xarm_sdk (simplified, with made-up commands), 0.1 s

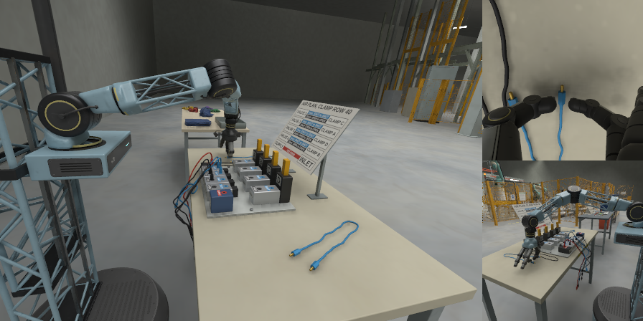R 676 481 883, -1 9 -100, -1 100 9, 18, tips 0 -22 157, 30 125 157, 0 19 160, -30 124 157. Base. Camera 417 -839 1309, 24 92 -32, 97 -23 5
arm.set_servo_cartesian([675.8, 481.0, 882.7, 174.8, -0.5, -179.2])
arm.set_gripper_position(100)
arm.move_thumb(0.0, -21.9, 157.5)
arm.move_index(30.3, 125.0, 156.6)
arm.move_middle(0.0, 19.4, 159.9)
arm.move_ring(-30.3, 124.2, 157.0)
base.move(0.0, 0.0, 0.0)

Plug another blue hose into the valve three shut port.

arm.set_servo_cartesian([676.0, 481.2, 876.5, 174.8, -0.4, -179.2])
arm.set_gripper_position(101)
arm.move_thumb(0.0, -22.6, 157.2)
arm.move_index(30.3, 125.4, 156.8)
arm.move_middle(0.0, 19.7, 160.1)
arm.move_ring(-30.3, 123.8, 157.6)
